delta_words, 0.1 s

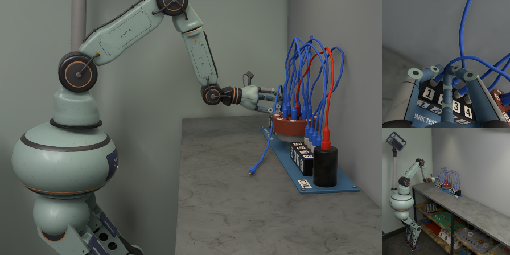R 304 319 1538, 98 18 9, 10 -3 -99, 3, tips 0 -15 146, 6 4 146, -4 6 142. Base. Camera 432, -1 25 97, 100 5 0

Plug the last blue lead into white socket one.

R right 1 up 4 near 1 tipaway 0 open 21t500494501i513507500m486504505
